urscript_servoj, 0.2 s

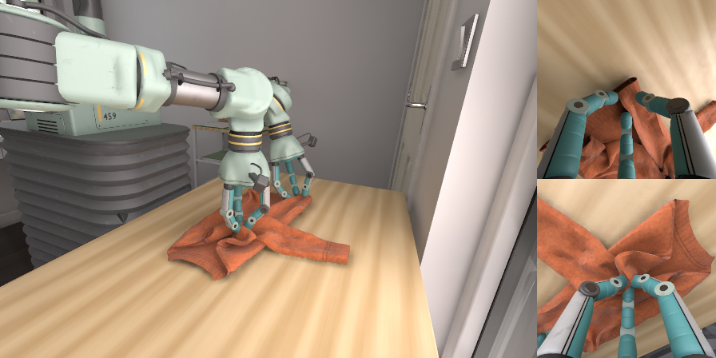R joints 93 27 -97 95 -119 101 24, 514 -112 796, -1 0 -100, -97 -22 1, 4, tips 0 -7 146, 9 8 147, -8 8 147. L joints 87 31 -92 105 -142 97 37, 557 113 793, 34 -3 -94, 93 -16 34, 30, tips 0 23 147, 20 -11 147, -20 -12 147. Torso joints 226. Base. Camera 725 -540 1050, -34 89 -32, 93 37 5
servoj([1.6215, 0.4732, -1.7015, 1.6641, -2.0775, 1.7581, 0.4162]) # right
rq_move(248) # right
set_thumb([0.000, -0.007, 0.146]) # right
set_index([0.009, 0.008, 0.147]) # right
set_middle([-0.008, 0.008, 0.147]) # right
servoj([1.5149, 0.5376, -1.6023, 1.8362, -2.4843, 1.6930, 0.6522]) # left
rq_move(201) # left
set_thumb([0.000, 0.023, 0.147]) # left
set_index([0.020, -0.011, 0.147]) # left
set_middle([-0.020, -0.012, 0.147]) # left
set_torso([0.226])
set_base([0.000, 0.000, 0.0000])

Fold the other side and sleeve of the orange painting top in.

servoj([1.6190, 0.4733, -1.7054, 1.6602, -2.0856, 1.7543, 0.4217]) # right
rq_move(255) # right
set_thumb([0.000, -0.001, 0.142]) # right
set_index([0.008, 0.005, 0.146]) # right
set_middle([-0.008, 0.004, 0.146]) # right
set_base([0.000, 0.000, 0.0003])
